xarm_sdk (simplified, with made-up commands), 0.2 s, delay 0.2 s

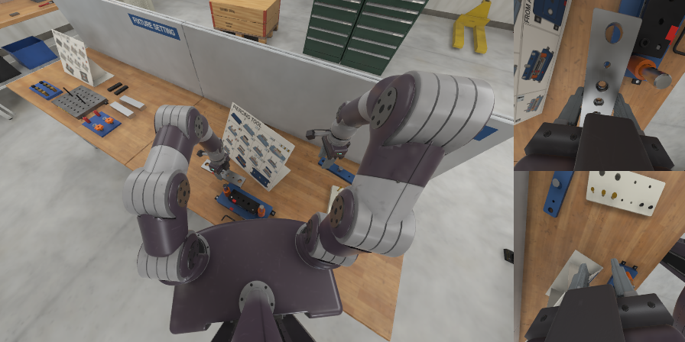R 356 -298 314, 0 -1 -100, -100 4 0, 43. L 455 127 107, 1 0 -100, -83 56 -1, 56. Base. Camera 12 -5 866, 50 -4 -87, -9 -100 0
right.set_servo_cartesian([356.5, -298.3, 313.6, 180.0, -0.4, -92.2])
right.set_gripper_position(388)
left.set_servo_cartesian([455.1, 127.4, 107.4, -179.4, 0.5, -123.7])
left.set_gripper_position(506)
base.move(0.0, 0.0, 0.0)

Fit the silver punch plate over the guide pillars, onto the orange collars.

right.set_servo_cartesian([355.5, -299.2, 313.5, 180.1, -0.3, -92.2])
left.set_servo_cartesian([386.5, 36.9, 152.7, -179.9, -0.1, -125.3])
left.set_gripper_position(415)
